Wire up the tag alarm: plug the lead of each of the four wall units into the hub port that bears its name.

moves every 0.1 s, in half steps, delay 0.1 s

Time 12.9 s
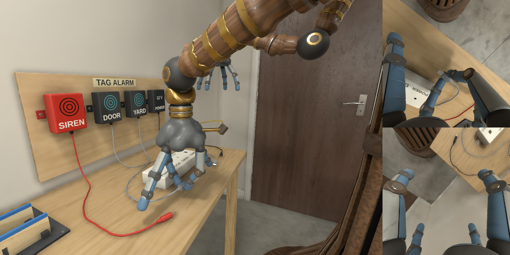C513 R534504494497600499415498553195t500390679i609500679m500609679r391500679e620466440 L496563363500600500579500438012t500515679i634500668m500484679r366500668e560448293

L516402564500546500500e439468485
L518428573500556500500r504500503
L521458583499562498500
L523482587499566498500
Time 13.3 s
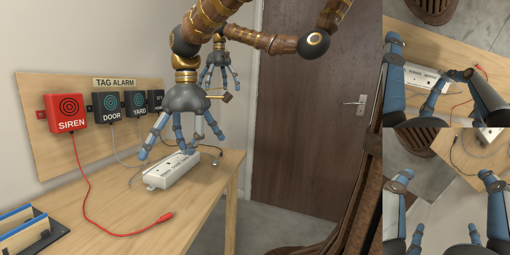C513 R534504494497600499415498553195t500390679i609500679m500609679r391500679e620465440 L499544376500600500554501416012t500515679i635500667m500484679r369500669e548442289

L522494590502566499500r500500499e412498548
L524498589502566499500e413498554
L525500586500564500500e417498563
L524508584500562500500m501506497r504500502e425502570
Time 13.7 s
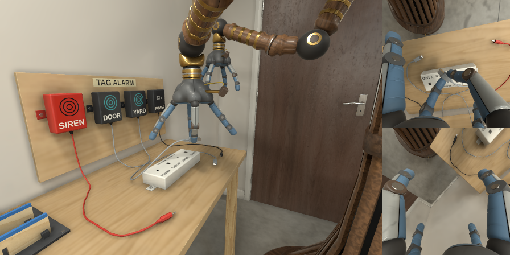C513 R534504494497600499415498553195t500390679i609500679m500609679r391500679e620466440 L504542395501600500506500400012t500515679i635500667m500484679r370500670e529441299

L521522579502560499500e435506572
L517548561503546501500e457514566
L511572539501530502500
L509576522501518502500
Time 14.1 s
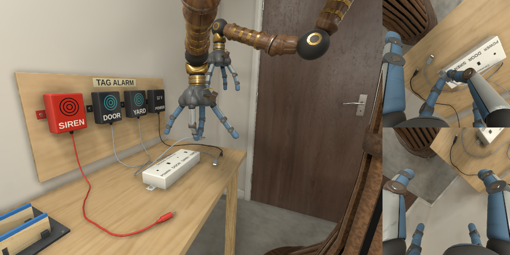C513 R534505494497600499415498553195t500390679i609500679m500609679r391500679e620466440 L507548412501600499464500407012t500515679i635500667m500484679r373500671e515443315

L507568514503510501500
L504546507503504501500
L504528503
L502518499500500500500
